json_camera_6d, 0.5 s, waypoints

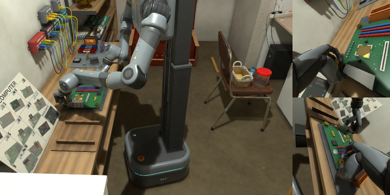R -268 -75 1512, -1 80 60, -76 39 -52, 6, tips 16 31 108, 25 63 108, 6 44 69, -13 40 61. L -443 38 1360, 0 80 60, 77 38 -51, 6, tips 16 -31 107, 25 -63 109, 6 -44 71, -13 -40 63. Base. Camera 872, 0 -80 -60
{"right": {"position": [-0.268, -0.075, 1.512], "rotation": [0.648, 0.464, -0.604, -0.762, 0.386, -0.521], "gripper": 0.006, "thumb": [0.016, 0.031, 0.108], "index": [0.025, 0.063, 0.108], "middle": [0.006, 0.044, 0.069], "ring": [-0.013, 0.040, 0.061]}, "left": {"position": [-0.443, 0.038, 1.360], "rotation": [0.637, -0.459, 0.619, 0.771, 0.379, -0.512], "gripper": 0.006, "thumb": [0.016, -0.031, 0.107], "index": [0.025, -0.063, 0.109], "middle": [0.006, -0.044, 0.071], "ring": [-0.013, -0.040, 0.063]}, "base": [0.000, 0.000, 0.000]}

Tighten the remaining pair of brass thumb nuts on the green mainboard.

{"right": {"position": [-0.265, -0.075, 1.512], "rotation": [-0.157, 0.593, -0.790, -0.988, -0.095, 0.126], "gripper": 0.000, "thumb": [0.017, 0.036, 0.106], "index": [0.025, 0.059, 0.107], "middle": [0.006, 0.044, 0.065], "ring": [-0.013, 0.041, 0.059]}, "left": {"position": [-0.445, 0.037, 1.362], "rotation": [1.000, -0.011, 0.017, 0.020, 0.592, -0.805], "gripper": 0.000, "thumb": [0.018, -0.036, 0.106], "index": [0.025, -0.057, 0.107], "middle": [0.006, -0.044, 0.067], "ring": [-0.013, -0.040, 0.059]}, "base": [0.000, 0.000, 0.000]}
